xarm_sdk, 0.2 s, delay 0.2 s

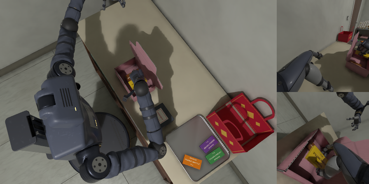R 432 138 890, 35 7 -93, -14 99 2, 47, tips 15 15 124, 24 77 125, 6 77 125, -10 43 56, -22 42 51. L 463 571 1029, -8 -59 -81, -91 37 -18, 96, tips 15 12 123, 23 -106 124, 6 -106 125, -10 -40 66, -21 -39 59. Base. Camera 235 -282 2054, 13 29 -95, 91 -41 0
right.set_servo_cartesian([431.8, 138.5, 889.6, 178.9, 20.8, -172.3])
right.set_gripper_position(413)
right.move_thumb(15.3, 15.1, 124.1)
right.move_index(23.9, 76.9, 125.4)
right.move_middle(6.1, 76.7, 125.1)
right.move_ring(-10.0, 42.5, 55.7)
right.move_little(-21.9, 41.8, 50.6)
left.set_servo_cartesian([463.4, 570.9, 1028.6, -167.6, -34.4, -119.0])
left.set_gripper_position(850)
left.move_thumb(15.1, 12.3, 123.0)
left.move_index(23.2, -105.5, 124.3)
left.move_middle(6.1, -106.2, 125.3)
left.move_ring(-9.7, -40.3, 65.8)
left.move_little(-20.8, -39.4, 59.4)
base.move(0.0, 0.0, 0.0)

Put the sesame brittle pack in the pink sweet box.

right.set_servo_cartesian([435.3, 138.9, 884.9, 178.5, 21.0, -172.5])
right.set_gripper_position(285)
right.move_thumb(16.3, 35.5, 120.2)
right.move_index(23.2, 66.7, 124.0)
right.move_middle(5.6, 65.5, 122.2)
right.move_ring(-10.5, 42.0, 56.3)
right.move_little(-21.3, 41.4, 50.9)
left.set_servo_cartesian([463.3, 569.8, 1029.4, -167.6, -34.4, -119.0])
left.move_thumb(15.0, 12.0, 123.1)
left.move_index(23.1, -105.7, 124.2)
left.move_middle(6.2, -106.2, 125.3)
left.move_ring(-9.8, -40.4, 65.7)
left.move_little(-20.6, -39.5, 59.5)
base.move(0.1, 0.0, 0.0)
